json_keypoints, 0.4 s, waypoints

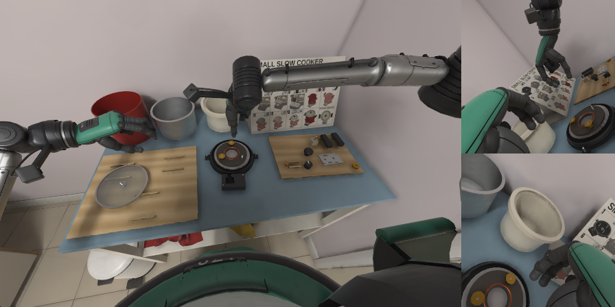R 457 -80 189, 0 -1 -100, 99 -11 0, 35, tips 15 22 125, 24 72 126, 6 72 125, -10 40 66, -21 39 59. L 426 176 197, 20 -55 -81, -27 77 -58, 46, tips 15 -16 125, 24 -77 125, 6 -77 125, -10 -40 66, -21 -39 60. Base. Head -9 48. Camera 101 -11 516, 61 -10 -78, -16 -99 1
{"right": {"points": [457.3, -78.0, 309.3, 429.6, -76.6, 189.3, 484.5, -82.4, 189.2], "thumb": [15.3, 21.8, 124.5], "index": [23.7, 71.8, 125.7], "middle": [6.2, 72.1, 125.3], "ring": [-10.0, 40.0, 65.9], "little": [-21.4, 39.2, 59.3]}, "left": {"points": [401.9, 241.3, 294.7, 417.1, 201.2, 177.9, 434.7, 150.4, 216.3], "thumb": [14.7, -16.2, 124.6], "index": [23.6, -77.5, 125.4], "middle": [5.9, -77.2, 125.1], "ring": [-9.7, -40.2, 66.0], "little": [-21.4, -39.4, 59.5]}, "base": [0.0, 0.0, 0.000], "head": [-0.158, 0.846]}

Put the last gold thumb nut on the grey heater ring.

{"right": {"points": [447.3, -243.6, 290.4, 422.3, -233.0, 170.3, 472.6, -255.9, 170.6], "thumb": [15.4, 21.7, 124.5], "index": [23.6, 71.9, 125.7], "middle": [6.1, 72.2, 125.3], "ring": [-10.0, 40.0, 66.1], "little": [-20.7, 39.4, 59.5]}, "left": {"points": [402.2, 240.3, 295.2, 417.4, 200.3, 178.3, 435.0, 149.4, 216.7], "thumb": [15.0, -16.0, 124.6], "index": [23.6, -76.7, 125.4], "middle": [5.9, -76.4, 125.1], "ring": [-9.7, -40.2, 65.7], "little": [-21.2, -39.5, 59.6]}, "base": [0.2, 0.0, 0.000]}
